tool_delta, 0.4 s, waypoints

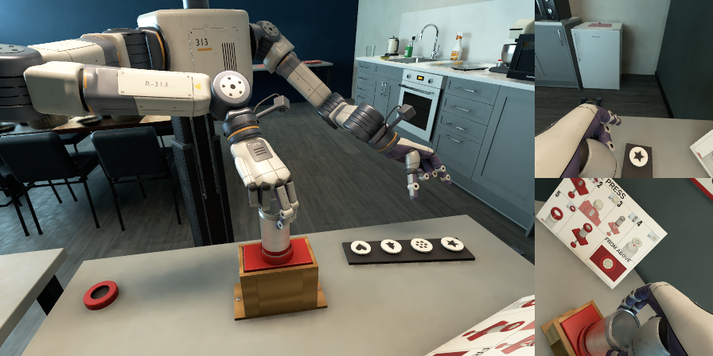R -4 288 423, 0 100 0, 53 0 -85, 47, tips 15 15 124, 24 77 125, 6 77 125, -10 43 56, -22 42 50. L 365 340 570, 27 80 -54, -90 0 -44, 72, tips 15 12 123, 15 -106 124, 6 -43 74, -10 -40 66, -21 -39 60. Base. Camera 509, -3 46 89, 100 6 0

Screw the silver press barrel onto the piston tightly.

R501501504500499541485t505527494i498487498m500488497r500500500l500500500 L500500501500500500499t500500500i500500500m500500500r500500500l501500500
